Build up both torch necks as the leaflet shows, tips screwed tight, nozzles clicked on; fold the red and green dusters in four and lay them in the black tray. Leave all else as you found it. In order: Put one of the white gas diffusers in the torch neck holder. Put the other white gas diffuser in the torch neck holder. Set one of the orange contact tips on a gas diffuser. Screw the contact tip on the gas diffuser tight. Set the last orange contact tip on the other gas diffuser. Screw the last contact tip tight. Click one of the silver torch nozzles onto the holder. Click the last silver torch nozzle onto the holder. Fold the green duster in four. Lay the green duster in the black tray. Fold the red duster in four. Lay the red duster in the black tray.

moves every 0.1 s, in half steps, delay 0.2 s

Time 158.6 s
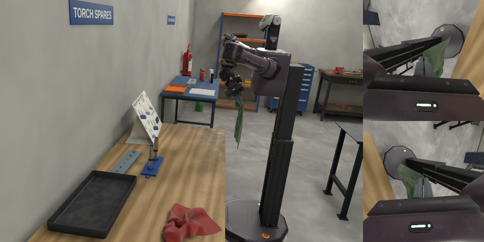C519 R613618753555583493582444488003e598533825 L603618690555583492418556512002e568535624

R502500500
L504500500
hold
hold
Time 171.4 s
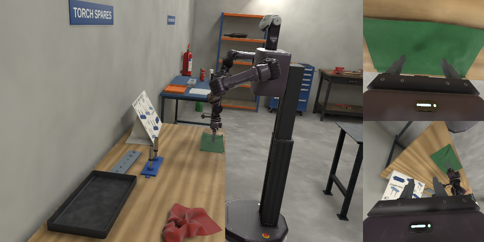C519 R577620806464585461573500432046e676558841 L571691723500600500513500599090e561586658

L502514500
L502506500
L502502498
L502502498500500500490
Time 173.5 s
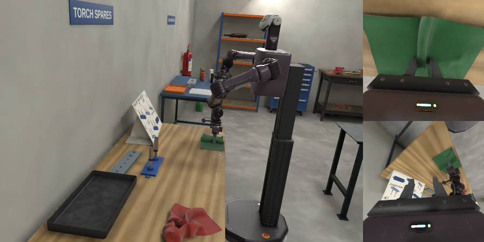C519 R577620806464585461573500432046e676558841 L571696723500600500513500599031e562589659

L500502496500500500490
L502502496500500500494
L502502496500500500494
hold
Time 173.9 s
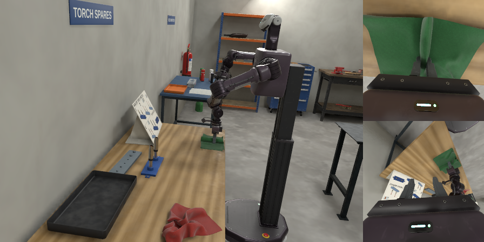C519 R577620806464585461573500432046e676558841 L571696723500600500513500599013e562589659

hold
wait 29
L502482496
L502458498
L500428500500500500495
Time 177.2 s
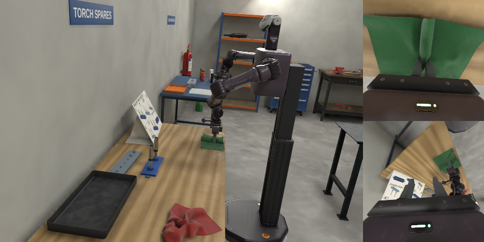C519 R577620806464585461573500432046e676558841 L572695723500600500513500599004e562589658

L502406498e482450489
L500394496e480440489
L500392494500500500500e478420497
L499392486e478396495
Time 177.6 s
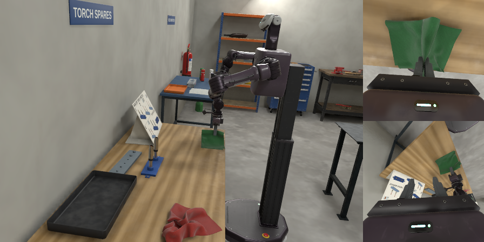C519 R577620806464585461573500432046e676558841 L571676723500600500513500599003e558579655

L497392478e486390489
Re496500500 L495396466e497386476
L492402452e510394460
L489410439e520406441
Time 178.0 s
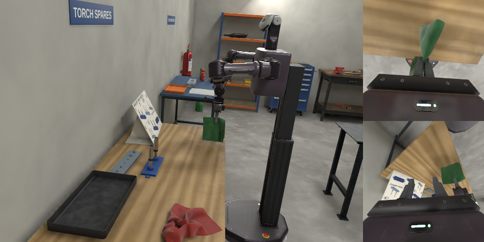C519 R577620806464585461573500432046e676558841 L571655720499600501513499599003e555562654

L487414433500502500500e531418429
L487418429e543418430
L487424433498502498500e547430434
L490440450e538458448
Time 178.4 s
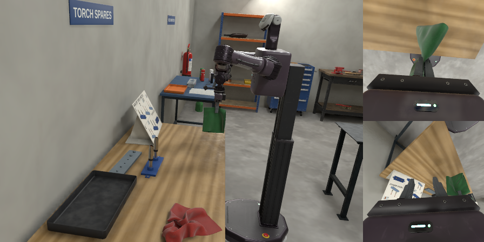C519 R577620806464585461573500432046e676558841 L567633705499600501513499599003e562536636

L493460466e525478465
L497480482
hold
hold
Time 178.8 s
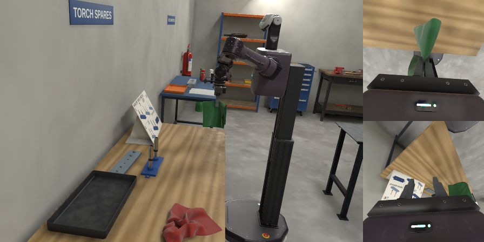C519 R577620806464585461573500432046e676558841 L565624697500600500514500599003e568530628

hold
hold
hold
hold
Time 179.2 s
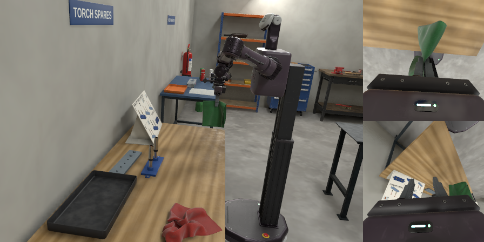C519 R577620806464585461573500432046e676558841 L565624697500600500514500599003e568529628

hold
hold
B500502500
B502506500
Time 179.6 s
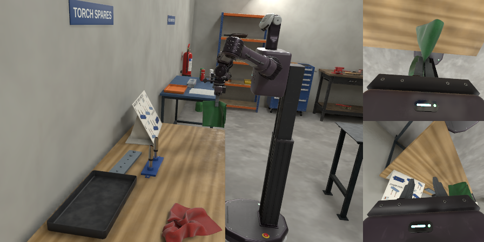C519 R577620806464585461573500432046e676558841 L565624697500600500514500599003e568529628

B503511500
B505517500
B506523500
B508528500
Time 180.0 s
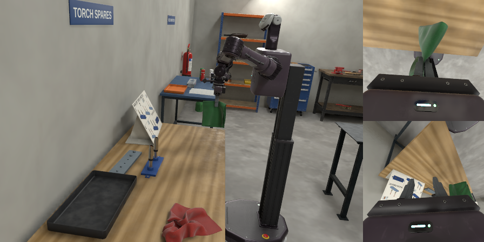C519 R576620803464585461573500432046e675558839 L564624694500600500514500599003e568529625

B509533500
B511537500
B512541500
B513546500
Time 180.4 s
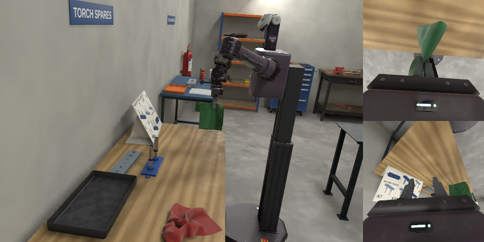C519 R570620790464585461573500432046e670558828 L558624681500600500514500599003e563530613

B514550499
B515554499
B516557500
B517561500
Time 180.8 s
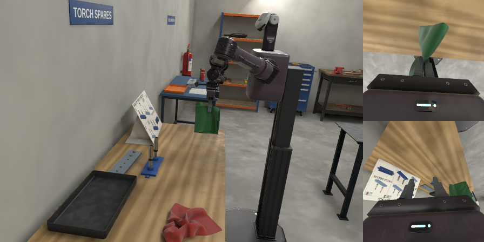C519 R562620771464585461573500432046e662558809 L550624662500600500514500599003e554529595

B518563500
B519565500
B519567500
B519568500
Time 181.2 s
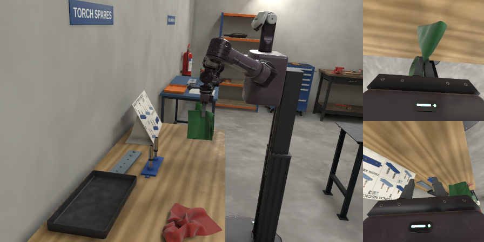C519 R550620745464585461573500432046e651558783 L538624636500600500514500599003e543529570

B520569500
B520570499
B520571499
B520571500
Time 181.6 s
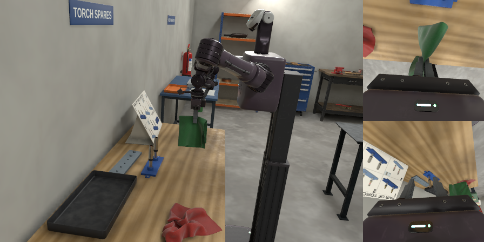C519 R536620712464585461573500431046e635558747 L524624603500600500514500599003e527529534

B520570500
B519568500
B519566500
B518565500
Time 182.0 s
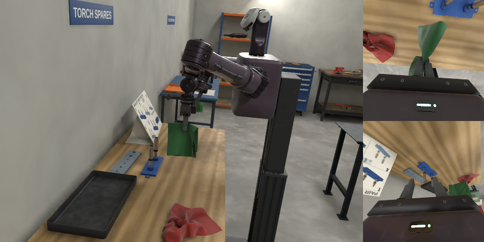C519 R524620686464585462573500431046e626558725 L512624577500600500514500599003e517529512

B518563499
B517560499
B516556500
B515553500
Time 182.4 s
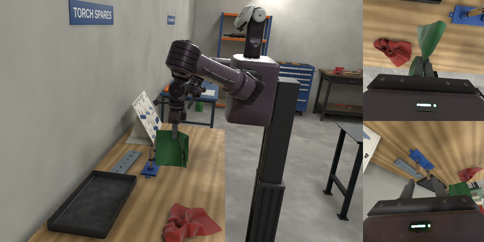C519 R511620656464585462573500431046e611558691 L499624548500600500515500599003e502529479

B514550500
B513546500
B512541500
B510536500
